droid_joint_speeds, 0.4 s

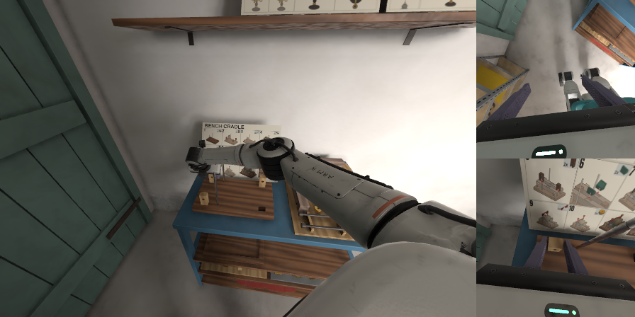R joints 81 14 -107 43 -119 63 85, 717 -269 71, 43 -37 -83, -65 -76 0, 41. L joints 121 60 -87 129 -59 103 -107, 300 229 348, 0 0 -100, 0 -100 0, 128. Torso joints 354. Base. Head -33 35. Camera 144 -48 600, 69 -45 -58, -54 -84 0

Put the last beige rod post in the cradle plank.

[0.31, 0.17, 0.08, 0.37, 0.08, 0.31, -0.03, 0.68, 0.00, 0.00, 0.00, 0.00, 0.00, 0.00, 0.00, 0.00, 0.000, 0.000, 0.000, 0.000, 0.00, 0.00]
